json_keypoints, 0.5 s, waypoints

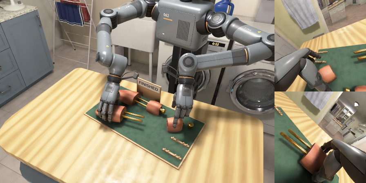R 688 32 44, 7 0 -100, 94 33 7, 76, tips 14 2 123, 28 94 125, 6 94 125, -16 90 121. L 563 284 85, 7 -11 -99, -77 -63 1, 69, tips 17 12 122, 29 -103 124, 6 -44 75, -13 -41 67. Camera 1146 548 698, -61 -49 -62, -63 78 0
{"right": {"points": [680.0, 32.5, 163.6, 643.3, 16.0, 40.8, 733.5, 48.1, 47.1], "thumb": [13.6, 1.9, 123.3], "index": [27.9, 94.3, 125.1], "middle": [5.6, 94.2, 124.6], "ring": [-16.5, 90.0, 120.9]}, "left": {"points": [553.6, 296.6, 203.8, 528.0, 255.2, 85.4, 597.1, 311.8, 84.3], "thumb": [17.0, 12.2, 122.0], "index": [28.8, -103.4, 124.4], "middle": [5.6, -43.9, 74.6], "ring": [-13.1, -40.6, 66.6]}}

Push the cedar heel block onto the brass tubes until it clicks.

{"right": {"points": [697.4, 26.0, 155.4, 663.7, 9.7, 34.4, 738.5, 40.0, 36.4], "thumb": [15.7, 29.5, 122.2], "index": [26.9, 79.6, 126.0], "middle": [5.6, 85.9, 123.8], "ring": [-16.3, 85.9, 121.2]}, "left": {"points": [552.0, 297.4, 202.8, 527.5, 255.9, 84.1, 596.5, 312.9, 83.7], "thumb": [17.0, 13.3, 121.6], "index": [29.5, -104.8, 123.9], "middle": [5.6, -43.3, 74.5], "ring": [-13.3, -40.7, 66.1]}}
